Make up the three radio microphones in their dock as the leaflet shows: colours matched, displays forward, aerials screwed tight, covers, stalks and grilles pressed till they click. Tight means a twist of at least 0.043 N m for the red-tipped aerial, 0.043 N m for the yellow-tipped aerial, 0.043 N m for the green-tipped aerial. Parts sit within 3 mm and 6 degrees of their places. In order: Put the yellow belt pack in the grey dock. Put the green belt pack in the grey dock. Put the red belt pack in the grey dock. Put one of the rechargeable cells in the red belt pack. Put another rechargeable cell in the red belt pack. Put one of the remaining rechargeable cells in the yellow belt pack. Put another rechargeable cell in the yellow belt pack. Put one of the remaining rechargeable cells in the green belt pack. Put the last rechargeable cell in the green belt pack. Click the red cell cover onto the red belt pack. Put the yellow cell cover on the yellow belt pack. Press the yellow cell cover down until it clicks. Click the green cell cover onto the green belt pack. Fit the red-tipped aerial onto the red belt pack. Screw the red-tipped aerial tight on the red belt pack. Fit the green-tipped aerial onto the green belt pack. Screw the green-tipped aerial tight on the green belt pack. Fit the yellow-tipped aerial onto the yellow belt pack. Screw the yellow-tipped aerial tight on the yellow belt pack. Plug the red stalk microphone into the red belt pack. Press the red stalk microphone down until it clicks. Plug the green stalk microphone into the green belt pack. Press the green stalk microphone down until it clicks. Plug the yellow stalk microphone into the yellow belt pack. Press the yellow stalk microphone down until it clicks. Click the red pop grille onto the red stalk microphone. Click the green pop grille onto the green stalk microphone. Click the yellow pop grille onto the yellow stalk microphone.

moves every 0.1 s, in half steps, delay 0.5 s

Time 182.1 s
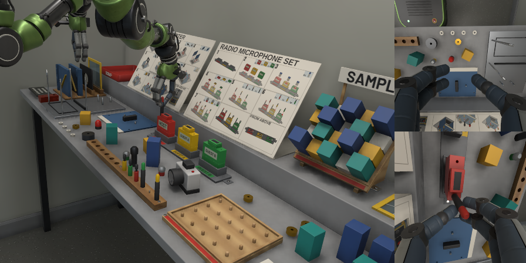C521 R473592547481597483428474435002t500490645i512512647m488504645e455515462 L396559559500600500448500585032t500525645i512476647m488476647e369541475

R505498491500648500500
R504498488498648500500
R502498486498648502500
R500498488498648502500
R500498488498648502500
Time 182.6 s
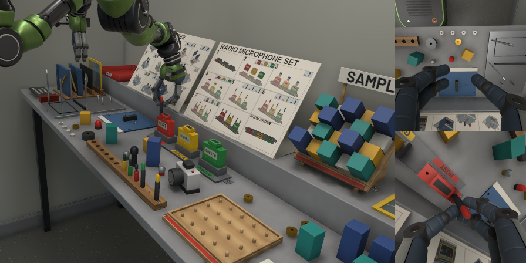C521 R474592547475597507406474524000t500491645i512513647m488502644e456511466 L396558559500600500448500585032t500525645i512476647m488476647e369541475

R498498488498648500500
R496498487500648500500
R493500489500648502500
R491498491500648502500
R491498493500648502500
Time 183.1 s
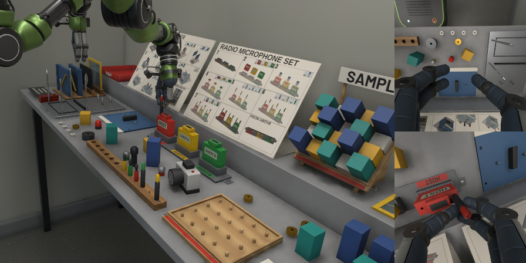C521 R475592546493596526475474593000t500491645i512513647m488502644e457509467 L396559559500600500448500585032t500525645i512476647m488476647e369541475

R491500495500648502500
R490500497502648502500
R490500499502648502500
R490500499502646502500
R492498501502636502500
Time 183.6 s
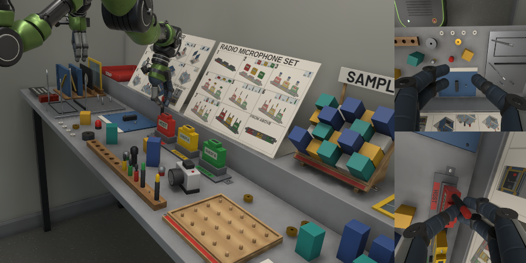C521 R475592545519596519569474567000t500491645i512513647m488502644e457512464 L396558559500600500448500585032t500525645i512476647m488476647e369541475

R494498501502622502500i500488495
R496498501502598502500
R498500502502574500500
R498500500502544500500
hold
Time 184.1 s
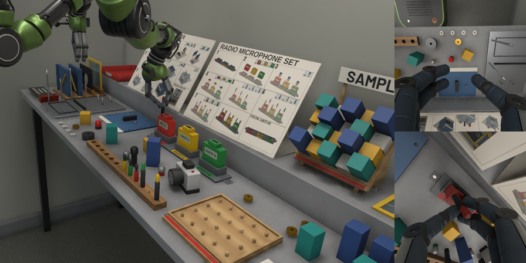C521 R473592545525597493593474474000t500491645i512513647m488502644e457516461 L396559559500600500448501585032t500525645i512476647m488476647e369541475

hold
R501498496
hold
hold
R501498496500496500500t500504499i500494498
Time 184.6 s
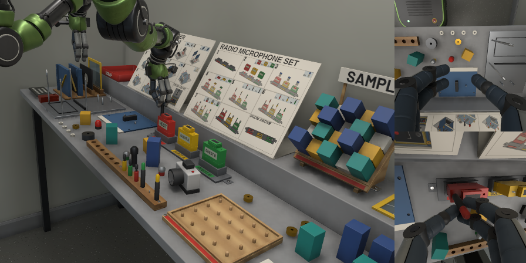C521 R472592545517597481563475426000t500491645i512512647m488502644e456517460 L396558559500600500448500585032t500525645i512476647m488476647e369541475

R501498496500492500500t500501500i500499500m500500501
R501498496500480500500t500499500i500502500m500502500
R501500494500466500500t500497500i500503500m500503500
R501500492500442500500t500496500i500504500m500505500
R501500492500420500500t500493500i500506500m500511501
R503498492500394500500t500492500i500503500m500512502
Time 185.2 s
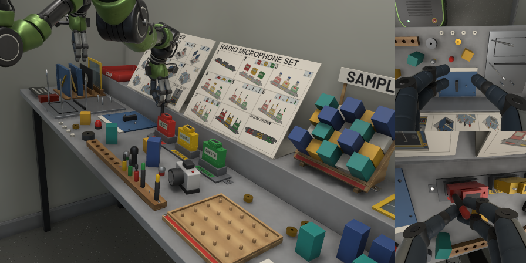C521 R472592545516597481563475426000t500490645i512513647m488502644e456517460 L396559559500600500448501585032t500525645i512476647m488476647e369541475

R503496492500374500500t500495500m500510502
R505496493500362500500t500498500
R505498493500356502500i500499500m500503501
R507498495498356502500
R506498497498354502500
